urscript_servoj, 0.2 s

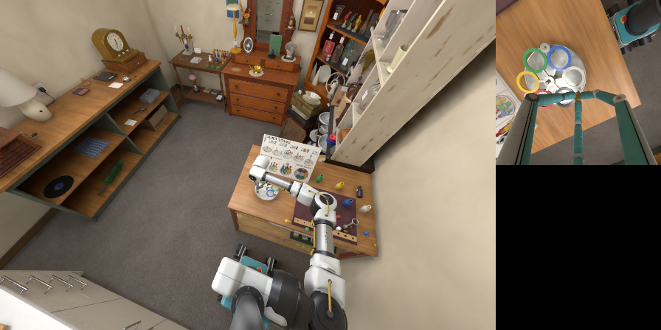R joints 77 4 -95 85 77 -83 -42, 542 143 917, 0 0 -100, -57 82 0, 9, tips 0 -12 197, 9 5 197, -10 5 198. Torso joints 459. Base. Camera 46 25 1971, 51 20 -84, 37 -93 0
servoj([1.3433, 0.0615, -1.6532, 1.4785, 1.3493, -1.4570, -0.7361])
rq_move(242)
set_thumb([0.000, -0.012, 0.197])
set_index([0.009, 0.005, 0.197])
set_middle([-0.010, 0.005, 0.198])
set_torso([0.459])
set_base([0.000, 0.000, 0.0000])

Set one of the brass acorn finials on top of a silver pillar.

servoj([1.3321, 0.0593, -1.6599, 1.4732, 1.3350, -1.4431, -0.7361])
rq_move(255)
set_thumb([0.000, -0.001, 0.194])
set_index([-0.007, -0.003, 0.191])
set_middle([0.006, -0.004, 0.191])
set_base([0.000, 0.000, 0.0001])
